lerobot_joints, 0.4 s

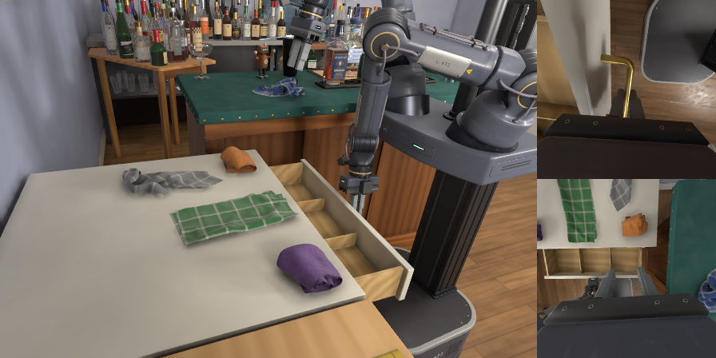R joints -8 7 1 113 -28 50 22, 427 -222 1102, 26 0 -97, 0 -100 0, 40. L joints -34 88 2 105 -86 31 30, 295 -5 697, 8 20 -98, -100 6 -7, 10. Torso joints 584. Base. Camera 922 680 1301, -37 -79 -49, -91 41 4
{"right_j1.pos": -7.7, "right_j2.pos": 6.6, "right_j3.pos": 0.6, "right_j4.pos": 113.5, "right_j5.pos": -28.2, "right_j6.pos": 50.4, "right_j7.pos": 22.1, "right_grip.pos": 36, "left_j1.pos": -33.9, "left_j2.pos": 88.0, "left_j3.pos": 2.5, "left_j4.pos": 104.9, "left_j5.pos": -85.9, "left_j6.pos": 31.1, "left_j7.pos": 29.7, "left_grip.pos": 9, "t1.pos": 584.0, "forward.pos": 0.0, "left.pos": 0.0, "turn_left.pos": 0.0}

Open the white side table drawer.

{"right_j1.pos": -7.7, "right_j2.pos": 6.5, "right_j3.pos": 0.6, "right_j4.pos": 113.5, "right_j5.pos": -28.2, "right_j6.pos": 50.4, "right_j7.pos": 22.1, "right_grip.pos": 36, "left_j1.pos": -33.8, "left_j2.pos": 88.4, "left_j3.pos": 3.1, "left_j4.pos": 105.5, "left_j5.pos": -85.1, "left_j6.pos": 31.0, "left_j7.pos": 28.7, "left_grip.pos": 0, "t1.pos": 583.9, "forward.pos": 0.2, "left.pos": 0.1, "turn_left.pos": 0.0}
